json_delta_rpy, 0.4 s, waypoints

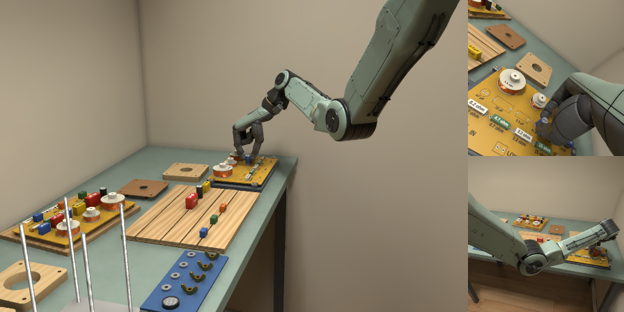R 597 -391 58, 1 0 -100, 99 12 1, 3, tips 20 40 149, 22 70 151, 8 54 76, -13 51 67. Camera 57 906 503, 39 -87 -30, -91 -41 -1

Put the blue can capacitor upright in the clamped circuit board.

{"arm": {"position": {"x": 0.1, "y": -0.4, "z": -5.8}, "rotation": {"roll": -0.1, "pitch": 0.3, "yaw": -0.4}, "grip": 0.00, "thumb": {"thumb_x": 1.6, "thumb_y": 10.7, "thumb_z": -3.0}, "index": {"index_x": 1.5, "index_y": -11.0, "index_z": -3.4}, "middle": {"middle_x": 0.0, "middle_y": -0.8, "middle_z": 0.5}, "ring": {"ring_x": 0.0, "ring_y": -0.8, "ring_z": 0.5}}}
